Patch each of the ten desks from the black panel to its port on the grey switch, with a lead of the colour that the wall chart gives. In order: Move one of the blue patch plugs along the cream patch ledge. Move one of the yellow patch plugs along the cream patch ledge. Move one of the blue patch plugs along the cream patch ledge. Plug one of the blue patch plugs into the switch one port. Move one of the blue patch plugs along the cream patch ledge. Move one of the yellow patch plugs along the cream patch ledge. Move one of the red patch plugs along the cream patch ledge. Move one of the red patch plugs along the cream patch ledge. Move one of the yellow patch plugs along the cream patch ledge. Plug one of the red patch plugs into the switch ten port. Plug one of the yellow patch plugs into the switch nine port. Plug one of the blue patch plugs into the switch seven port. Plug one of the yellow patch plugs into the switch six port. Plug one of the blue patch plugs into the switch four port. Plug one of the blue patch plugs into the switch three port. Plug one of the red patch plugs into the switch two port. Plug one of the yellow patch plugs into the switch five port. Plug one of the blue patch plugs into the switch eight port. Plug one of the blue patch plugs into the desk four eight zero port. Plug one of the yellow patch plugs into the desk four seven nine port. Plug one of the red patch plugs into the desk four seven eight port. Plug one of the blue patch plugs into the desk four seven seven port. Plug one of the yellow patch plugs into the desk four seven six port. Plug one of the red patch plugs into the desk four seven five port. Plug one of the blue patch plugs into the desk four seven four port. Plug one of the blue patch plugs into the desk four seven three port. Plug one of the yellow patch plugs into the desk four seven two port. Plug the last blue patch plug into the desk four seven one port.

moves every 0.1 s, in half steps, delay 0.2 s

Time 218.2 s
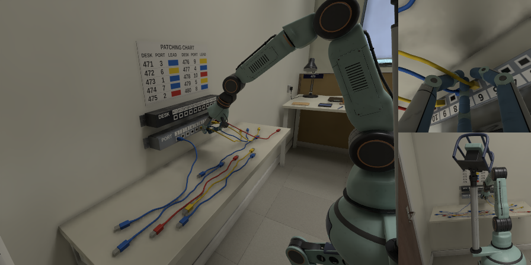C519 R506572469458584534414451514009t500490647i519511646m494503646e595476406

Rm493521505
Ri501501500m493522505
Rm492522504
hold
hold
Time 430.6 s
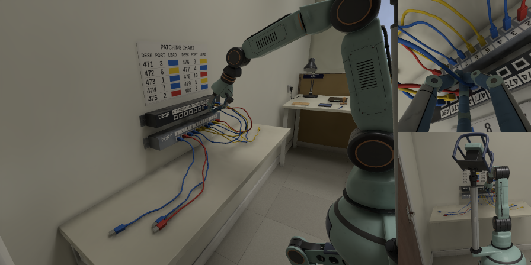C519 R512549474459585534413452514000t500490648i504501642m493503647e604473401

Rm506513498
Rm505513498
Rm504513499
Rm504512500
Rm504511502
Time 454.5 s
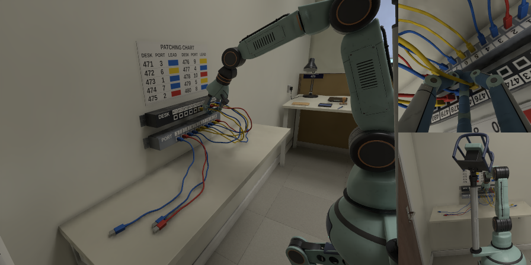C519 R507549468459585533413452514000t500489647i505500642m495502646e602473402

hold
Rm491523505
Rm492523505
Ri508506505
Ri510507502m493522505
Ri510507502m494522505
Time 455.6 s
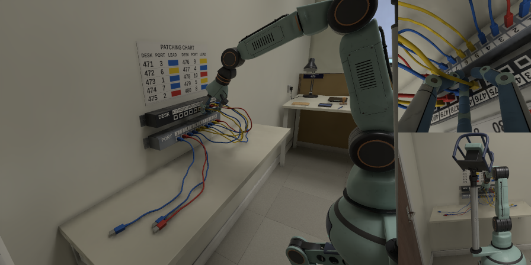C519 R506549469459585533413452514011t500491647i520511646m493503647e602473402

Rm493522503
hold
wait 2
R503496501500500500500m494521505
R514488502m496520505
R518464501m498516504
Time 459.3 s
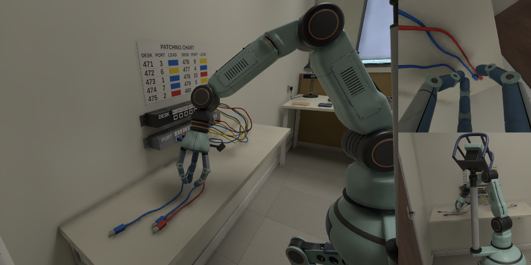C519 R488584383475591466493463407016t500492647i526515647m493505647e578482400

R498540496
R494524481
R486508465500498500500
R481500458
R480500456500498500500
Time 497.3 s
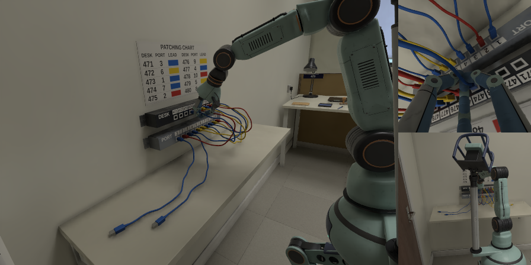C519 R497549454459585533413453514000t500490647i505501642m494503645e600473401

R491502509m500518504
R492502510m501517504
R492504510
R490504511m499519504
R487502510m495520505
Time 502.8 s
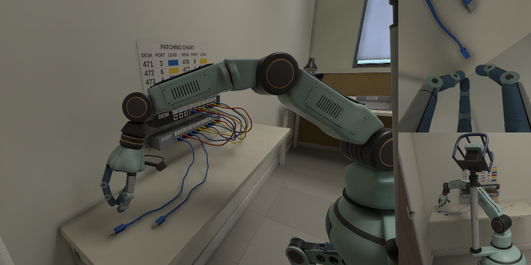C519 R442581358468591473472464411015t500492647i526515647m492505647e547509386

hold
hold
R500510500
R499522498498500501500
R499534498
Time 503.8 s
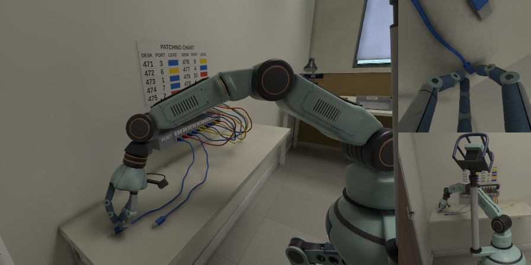C519 R442594358467590472473462411015t500492647i526515647m492505647e545512387

hold
hold
hold
Ri492495502
Ri484490493
Ri483490492
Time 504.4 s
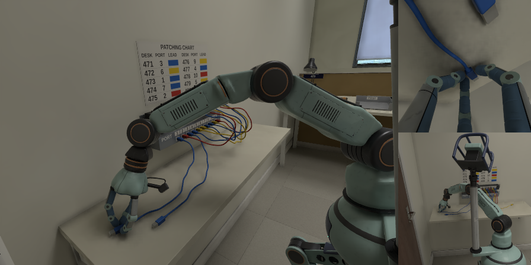C519 R441596358467590472473462411015t500492646i526515647m492505647e544513387

R500502500i483490491
Ri484490491m502500499
Ri485489491m504501498
Rt500502499m506502497
Rt500503499m507503497
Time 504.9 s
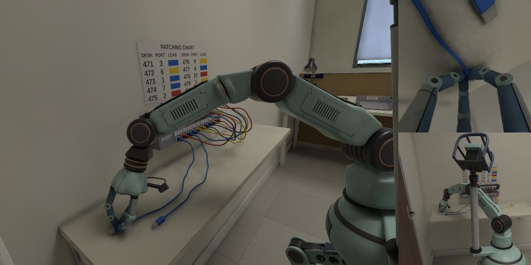C519 R441596358467590472473462412009t500491647i515511644m491503647e544513387

Rt500505498i486489491m508504497
hold
hold
hold
R500498500
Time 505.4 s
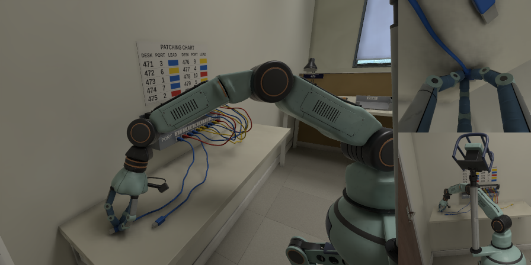C519 R441596358467590472473462411008t500492647i516511645m492504647e544513387

R500490500
R500476500
R503464501
R513454509500504500500
R527448521501508502500
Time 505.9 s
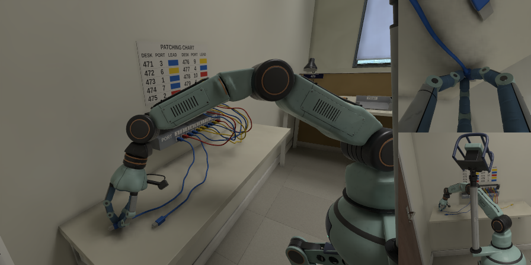C519 R442592358467590472473462411009t500491647i516510644m492504646e545512387

R551450536502516504500
R571458549503522503500
R578460557505524502500
R581462558505524502500
R581462558504526500500
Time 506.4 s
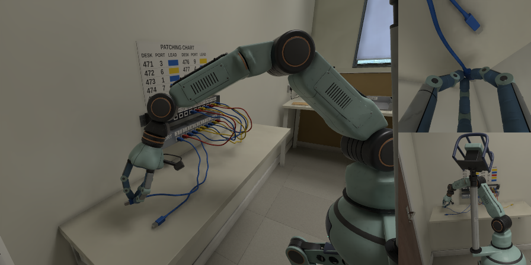C519 R454580367461590478462463415009t500491647i516510644m492504646e557497391

R580462556504526500500
R580462556507526501500
R578462557507526501500
R578462557506526499500
R578462557506526499500
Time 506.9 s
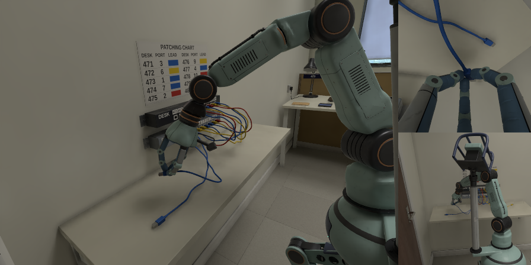C519 R476569383455589492444465425009t500491647i516510644m492504646e581480395

R578462557506526499500
R579462559506526499500
R578464557505526498500
R578462557505526498500
R570458558506526499500
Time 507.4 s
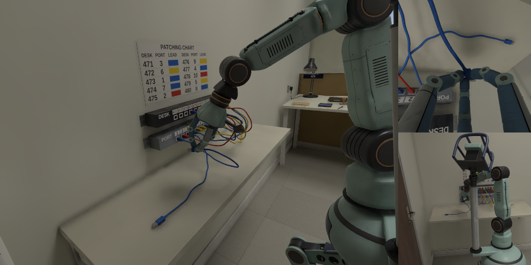C519 R500558401454588509426468441009t500491647i516510644m492504646e609471397

R565452561506528499500
R554446566507528497500
R538440570507528497500
R513446571507526497500
R487454574507528497500
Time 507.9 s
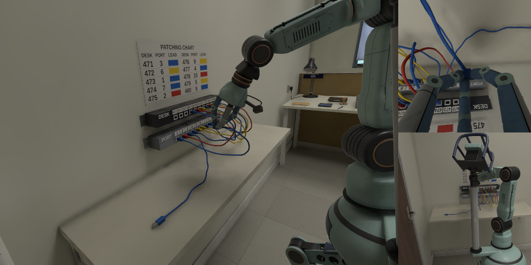C519 R516545418459588524414470459009t500491647i516510644m493504646e626470395

R459466574507528497500
R440472576508528499500
R432480573506526499500
R436488566506522499500
R444500556506518499500
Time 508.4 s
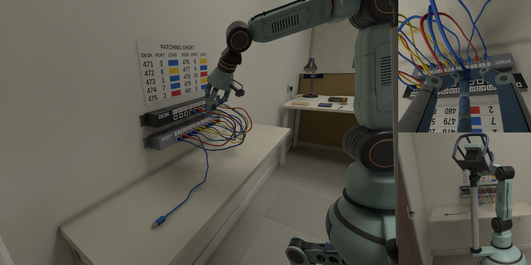C519 R507536437467587537406474479009t500491647i516510644m492504646e615470396

R455516542504514500500
R471532528
R480542518502504499500
R487538510
R490530507
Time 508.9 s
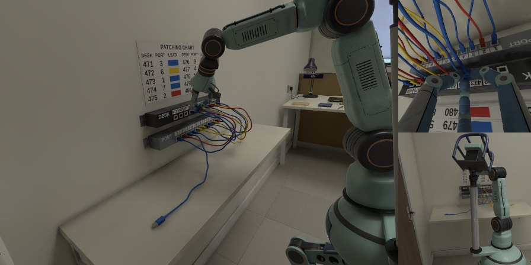C519 R495540449473586543404475490009t500491647i516510644m492504646e596474400

R496516502
hold
hold
hold
hold
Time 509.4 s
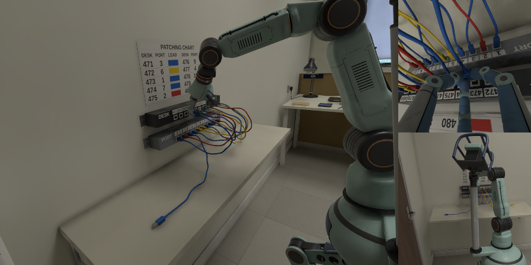C519 R494545450474586544403475491009t500491647i516510644m492504646e593476401

R495498502504502498500
R490498507505506498500
R485500507505506498500
R485500507505504498500
R490500507
R492502506
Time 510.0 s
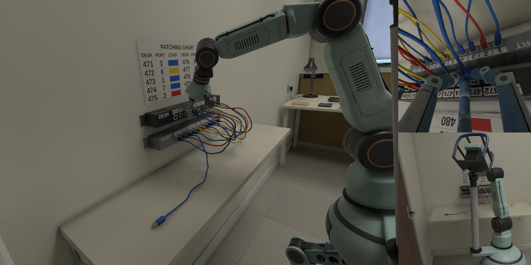C519 R491545451477585548403477493009t500491647i516510644m492504646e589477402

R494500505
R492500506
R490502507
R489502505
R487502506
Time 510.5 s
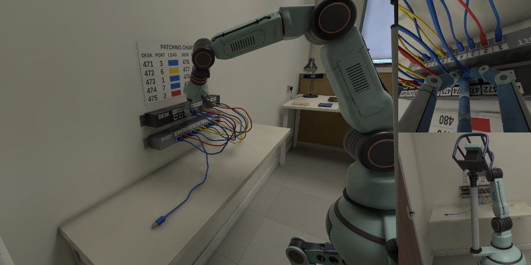C519 R490545452478585548403478494009t500489648i517507644m493503646e587478402

R487502506t500507497m499502502
R489502505t500510495m498503503
Rt500515492m498503503
R496502502t500519490
R500502500t500521488m499503501
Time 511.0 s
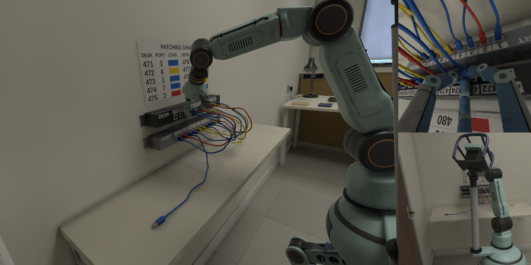C519 R489545453478585548403478494010t500487649i519503643m493504647e586479403

R500502500t500521487m500502499
hold
hold
hold
hold
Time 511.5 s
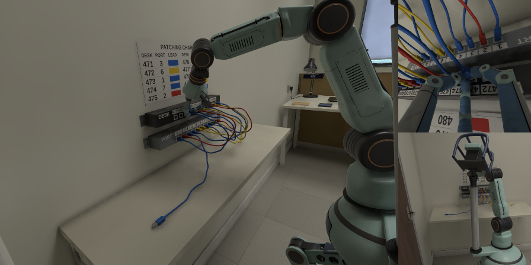C519 R489545452478585548403478494009t500495645i520508644m492507648e587478402

R498500501
R502500499501498502500
R505500496t500494504m502496499
R508500494t500489506
R506500495t500485507m503496499
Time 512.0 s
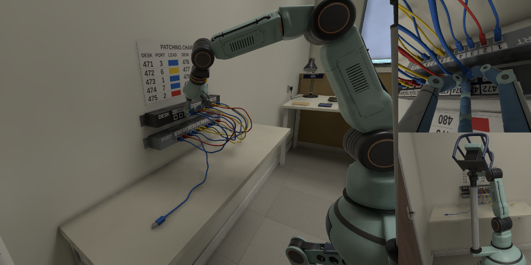C519 R490545452477584548403477493008t500497644i521509645m492508648e588478402

R505498498t500493503m504498498
R504500498t500506498i491493494m501500500
Rt500511496i494496496
Rt500509496i495497496m501502500
hold
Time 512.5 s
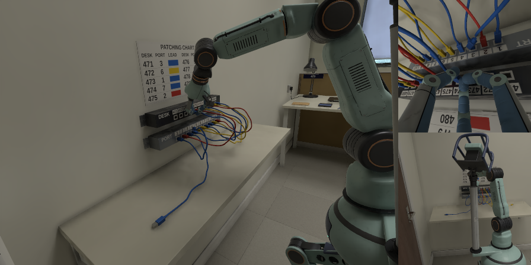C519 R491545451476584548403477493002t500485650i504501637m492502647e590477402

Rt500503498
Rm502500499
hold
hold
hold
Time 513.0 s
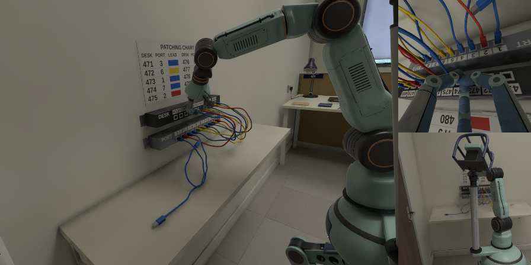C519 R491545451476584548403477493000t500489648i502500636m491505648e590477402

Ri500501504
Ri516510510
hold
Ri514508505
Ri513507503
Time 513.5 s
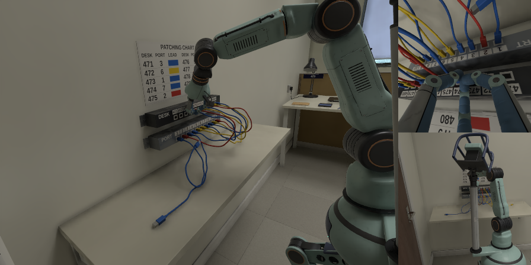C519 R491545451477584548403477493001t500490647i506503640m491505648e590477402

Ri513507502
Ri510506501
hold
hold
hold
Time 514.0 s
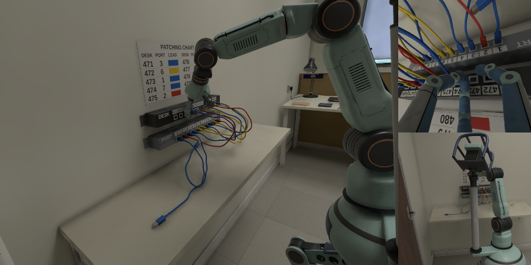C519 R491545451477584548403477493016t500492647i527515647m492505647e590477402

R506500499
R514496498
R521474497
R523454496498502501500
R520454491495508504500
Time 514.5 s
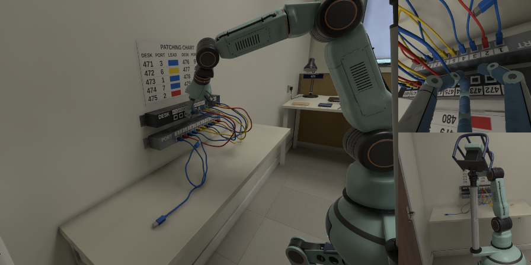C519 R493544451477584548403477493018t500492647i530517647m492505647e591476401

R515464484493514508500
R513480476490520511500
R514492472487524515500
R514496472486526517500
R514498472488528517500
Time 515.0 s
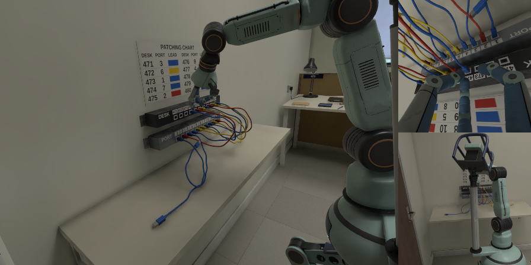C519 R498535447476586546405470506018t500492647i530517647m492505647e598474400

R515500469489528518500
R513502470489526518500
R513504470489526520500
R513510470491526519500
R512516473494526520500
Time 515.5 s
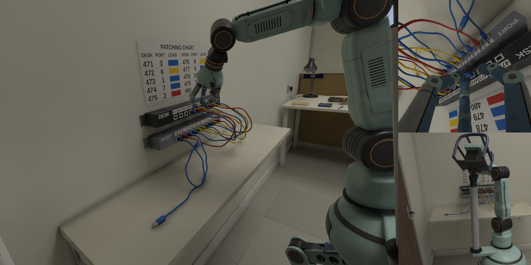C519 R502535438471586543418455536018t500492647i530517647m492505647e606472398

R511520475494526520500
R510522474495524522500
R510522474497524521500
R511522475497524521500
R511524475497526521500
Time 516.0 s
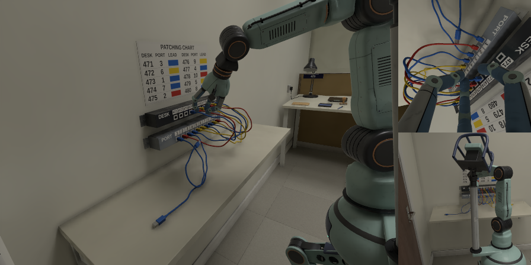C519 R505540430465582546440443556018t500492647i530517647m492505647e612471397

R508524474499526522500
R508522474501524522500
R509524476503524521500
R508526479503526521500
R503528483505526520500
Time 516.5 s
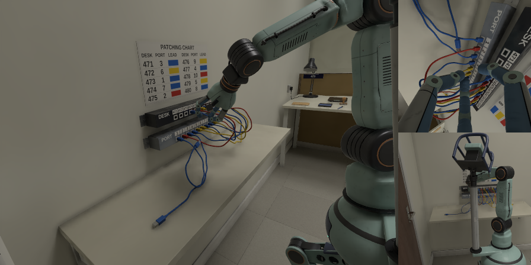C519 R508546424461574555467433567018t500492647i530517647m492505647e613470398

R502530486505524522500
R500532491507524521500
R499534494509524520500
R496534495508522518500
R494536501507520516500
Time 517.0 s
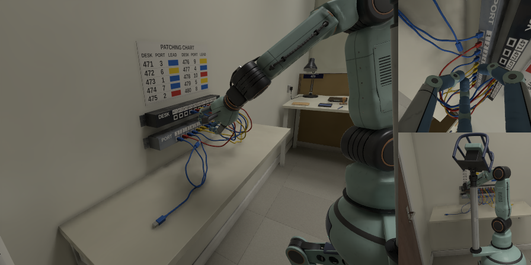C519 R508553421462564567494427568018t500492647i530517647m492505647e608471397

R484540509506514513500
R476542515503508507500
R477536517
R482526513
R490512507
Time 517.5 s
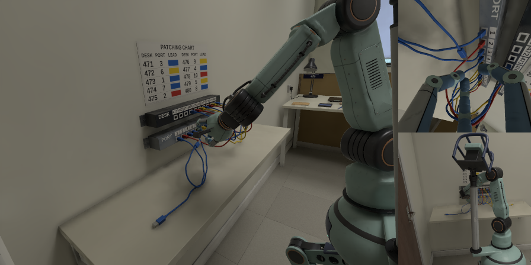C519 R504563423465556575512424563018t500492647i530517647m492505647e594474395

hold
hold
R498508505498500501500
R493516510495500502500
R487524515489498505500
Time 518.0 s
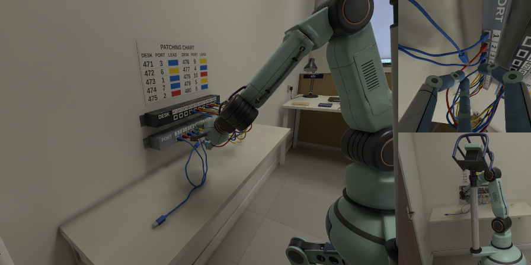C519 R502566425464556574512424564018t500492647i530517647m492505647e590476395

R486528517487498506500
R488526517491500504500
R488520512495500502500
R488516508
R489514505
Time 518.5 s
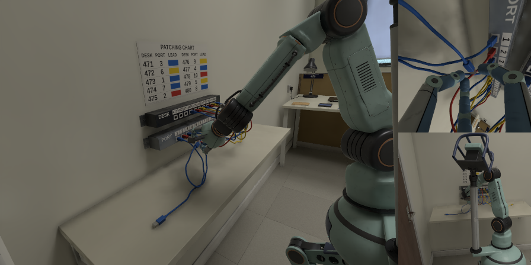C519 R499573429462561569514430570018t500492647i530517647m492505647e587477396

R491510504
R495506504
hold
R498500501
R497500499
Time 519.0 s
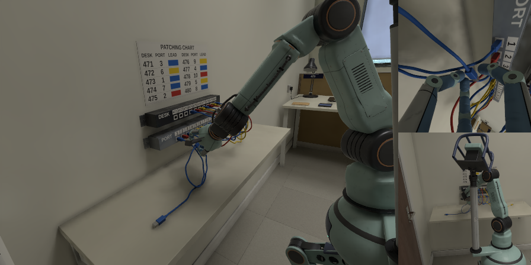C519 R497575430462561569514430570018t500492647i530517647m492505647e584478396

hold
hold
hold
hold
Ri492496502
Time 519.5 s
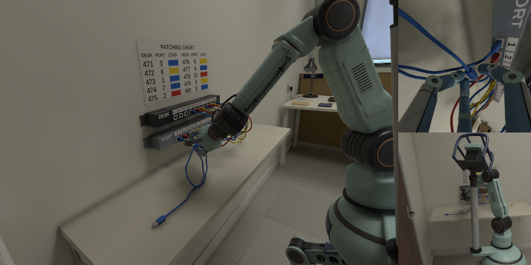C519 R496575430462561569514430570018t500492647i530517647m492505647e584479396

Ri485491496
Ri483490494
Ri483490492
Ri484490491
Rt500504498i484490490m502500499
Rt500507497m504502498
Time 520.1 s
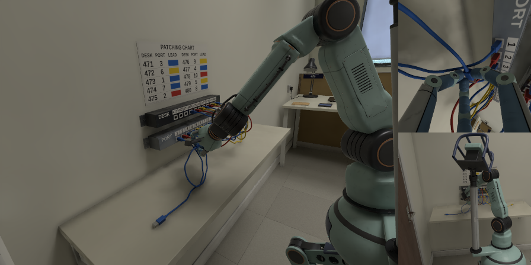C519 R496575430462561569514430570010t500490648i517511644m492503647e584479396

Rt500509496m507504498
Rt500510495m510505497
Rt500511495m512506496
hold
hold
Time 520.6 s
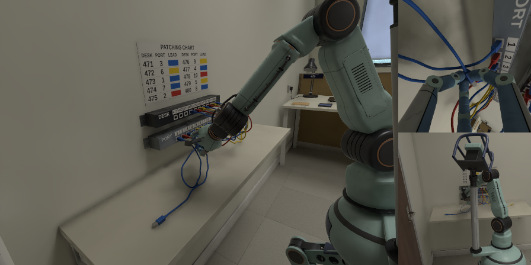C519 R496575430462561569514430570007t500493646i514510643m491505647e584478396

R499496498498498496500t500497501m502497499
R499490494498496495500t500494501m503495498
R497484488495496494500t500493501m504494497
R493482485493494490500m507497497
R491484484492488488500t500501500m510501496
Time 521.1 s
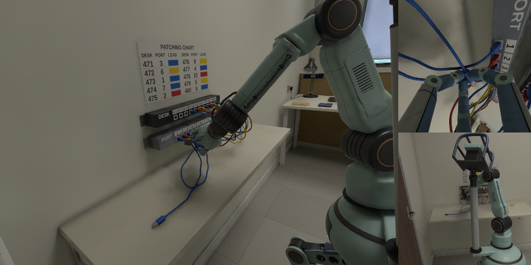C519 R496574429462563567511431571008t500490647i514507642m490502647e585478396

R487488482494482487500t500505500m513505496
R482492480494474487500
R478496479494470487500
R478498481493470485500
R478498479495468485500
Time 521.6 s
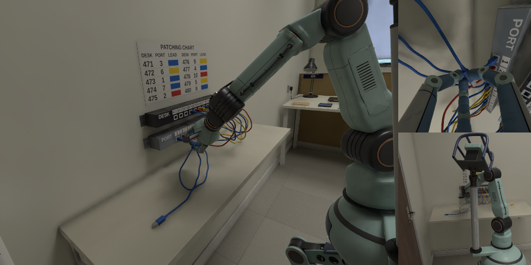C519 R492571423459572556488435575007t500490648i515507642m492503647e589476396

R476498480498468486500
R478500479498468486500
R476498480497468484500
R476498480499468483500
R475500478500468485500
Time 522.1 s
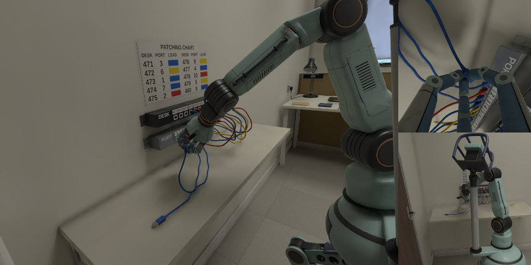C519 R486571417456579542460441570007t500490648i515507642m492503647e589477397

R475500478501468487500
R477500478503468488500
R477502478503466488500
R477504478503466488500
R475506478504466489500
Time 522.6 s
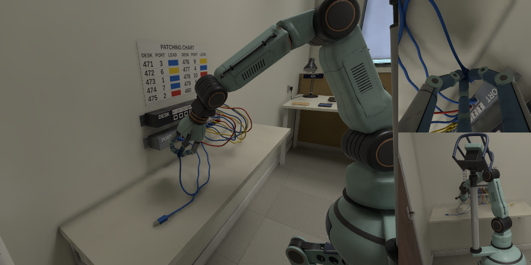C519 R479571410456585529431448550007t500490648i515507642m492503647e584479397

R477508478505466491500
R476508476505466491500
R476508476504466494500
R476510476504464494500
R476510476506464493500
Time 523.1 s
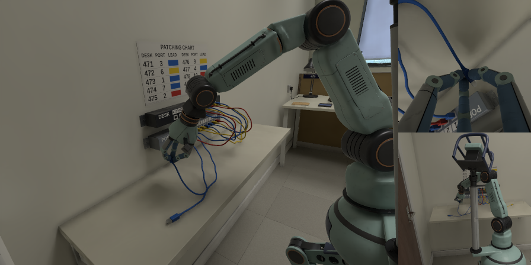C519 R473573404457588520416453526007t500490648i515507642m492503647e579481397

R476510476506466495500
R476510476506466495500
R476510476506464495500
R475510474505464498500
R475510474505464498500
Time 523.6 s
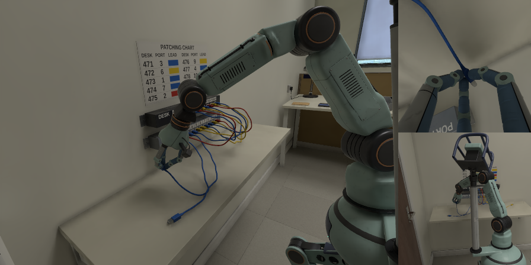C519 R465576396457590509410458490007t500490648i515507642m492503647e572485396

R477510473507466497500
R477512473507466497500
R476512471508464499500
R476512471509466500500
R479512472509466500500
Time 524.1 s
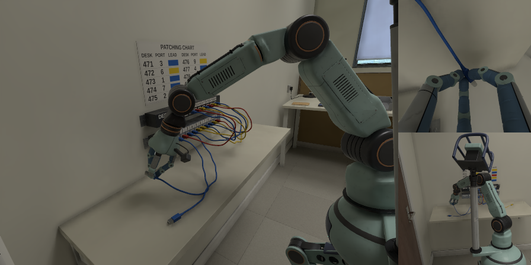C519 R459579389458591502416462461007t500490648i515507642m492503647e567489395

R480512470509464500500
R480516470509464500500
R481516469507466501500
R483516468508466503500
R482516466509466505500
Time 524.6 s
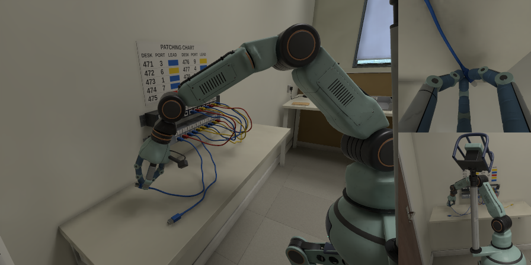C519 R453583380458591495436467431007t500490648i515507642m492503647e560494392

R483516468509466505500
R483516468509464505500
R484518465509464505500
R482518466507468506500
R485518472507470506500
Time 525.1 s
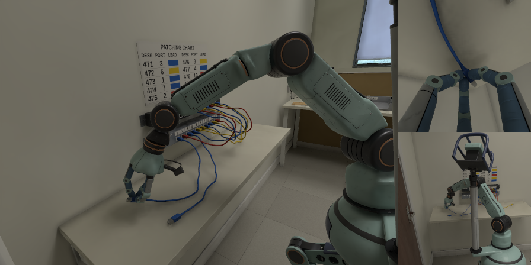C519 R449587371457590489464472411007t500490648i515507642m492503647e555499390

R488518479504476505500
R492522488503484503500
R494524496501494502500
R496520502
R499514503
